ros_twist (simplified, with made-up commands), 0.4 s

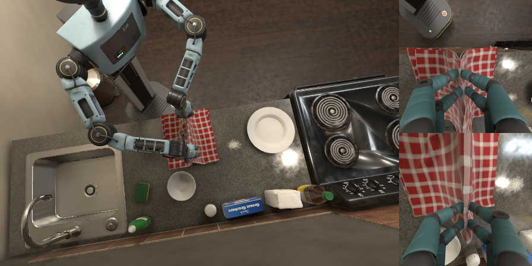R 620 -197 1033, 18 16 -97, 69 68 24, 1, tips 19 -7 129, 19 10 130, -19 9 131, -19 -8 131. L 470 -41 1033, 10 9 -99, 70 70 14, 1, tips 18 -1 128, 19 -18 129, -19 -10 131, -19 5 131. Camera 740 -278 2153, -13 17 -98, 81 59 -1

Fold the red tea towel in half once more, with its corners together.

right_twist: {linear: {x: 0.069, y: 0.059, z: 0.097}, angular: {x: 0.24, y: -0.22, z: -0.01}}
right_gripper: {position: 0.000}
right_thumb: {thumb_x: 0.000, thumb_y: 0.000, thumb_z: 0.000}
right_index: {index_x: 0.000, index_y: 0.000, index_z: 0.000}
right_middle: {middle_x: 0.000, middle_y: 0.000, middle_z: 0.000}
right_ring: {ring_x: 0.000, ring_y: 0.000, ring_z: 0.000}
left_twist: {linear: {x: 0.066, y: 0.056, z: 0.091}, angular: {x: 0.13, y: -0.14, z: -0.01}}
left_gripper: {position: 0.000}
left_thumb: {thumb_x: 0.000, thumb_y: 0.000, thumb_z: 0.000}
left_index: {index_x: 0.000, index_y: 0.000, index_z: 0.000}
left_middle: {middle_x: 0.000, middle_y: 0.000, middle_z: 0.000}
left_ring: {ring_x: 0.000, ring_y: 0.000, ring_z: 0.000}
